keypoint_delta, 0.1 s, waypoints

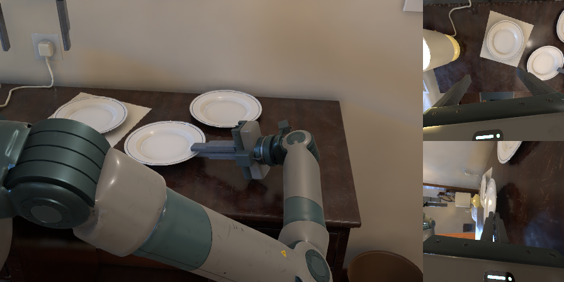R -33 737 1026, -86 29 42, 26 96 -13, 4. L -402 512 1128, 0 100 0, 100 0 2, 128. Camera 778, 0 57 82, 100 0 0

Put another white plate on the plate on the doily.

R500466501499502498497494500 L500500500499500499499499501
